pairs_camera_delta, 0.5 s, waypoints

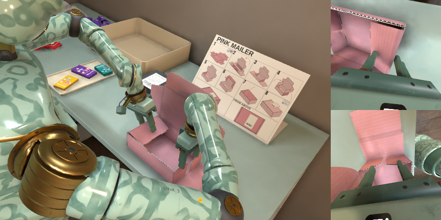R 75 155 870, -10 78 62, -67 41 -62, 62. L -64 57 984, 23 79 56, -68 -29 68, 50. Base. Camera 733, 10 -78 -62

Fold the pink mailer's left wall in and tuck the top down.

R: position x=-2 y=+9 z=+5 rotation rx=-0.3 ry=-0.3 rz=+0.1 grip=+1 | L: position x=+0 y=+15 z=+24 rotation rx=+19.4 ry=-2.4 rz=-0.7 grip=-11 | base forward=+0 left=+0 turn_left=+0.0
